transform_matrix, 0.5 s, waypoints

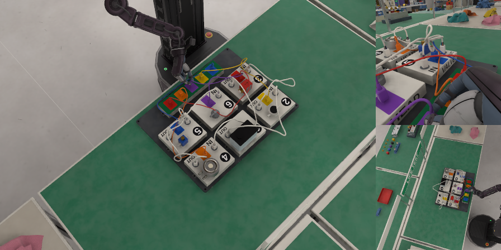R 419 -395 74, 68 14 -72, 22 -98 1, 0, tips 14 32 104, 15 47 105, 5 38 53, -8 36 48, -18 35 43. Base. Camera 1120 -949 1486, -36 26 -90, 68 73 -5
matrix: 0.704 0.216 0.677 0.419 0.164 -0.976 0.141 -0.395 0.691 0.012 -0.723 0.074; gripper: 0.000; thumb: 0.014 0.032 0.104; index: 0.015 0.047 0.105; middle: 0.005 0.038 0.053; ring: -0.008 0.036 0.048; little: -0.018 0.035 0.043
base: 0.000 0.000 0.000

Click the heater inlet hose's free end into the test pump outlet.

matrix: 0.714 0.216 0.666 0.419 0.159 -0.976 0.145 -0.394 0.682 0.002 -0.732 0.072; gripper: 0.026; thumb: 0.013 0.013 0.105; index: 0.013 0.067 0.106; middle: 0.005 0.036 0.062; ring: -0.008 0.034 0.055; little: -0.018 0.033 0.048
